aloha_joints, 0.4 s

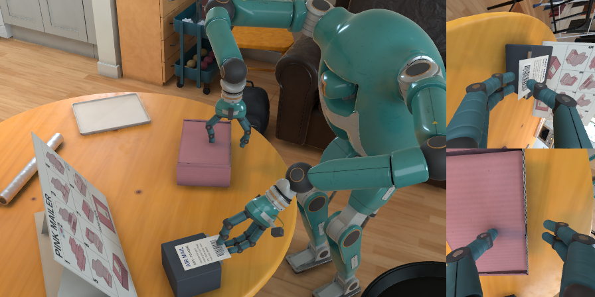R joints 114 49 -86 101 -87 79 106, 490 -61 89, 3 -1 -100, -87 49 -3, 75, tips 0 -47 145, 12 45 147, -12 44 147. L joints 92 77 -83 99 -141 38 70, 685 299 83, 76 -7 -65, 65 -7 76, 19, tips 0 18 145, 12 -17 147, -12 -17 147. Torso joints 401. Base. Camera 1098 989 970, -39 -69 -60, -88 46 4
[1.605, 1.348, -1.445, 1.734, -2.459, 0.662, 1.218, 0.15, 0.000, 0.018, 0.145, 0.012, -0.017, 0.147, -0.012, -0.017, 0.147, 1.984, 0.847, -1.494, 1.762, -1.517, 1.386, 1.851, 0.59, 0.000, -0.047, 0.145, 0.012, 0.045, 0.147, -0.012, 0.044, 0.147, 0.401, 0.000, 0.000, 0.000]

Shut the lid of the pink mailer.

[1.616, 1.318, -1.442, 1.676, -2.433, 0.644, 1.186, 0.15, 0.000, 0.018, 0.145, 0.012, -0.018, 0.147, -0.012, -0.018, 0.146, 1.972, 0.847, -1.493, 1.754, -1.504, 1.379, 1.834, 0.47, 0.000, -0.038, 0.145, 0.012, 0.046, 0.147, -0.012, 0.045, 0.147, 0.400, 0.000, 0.000, 0.000]
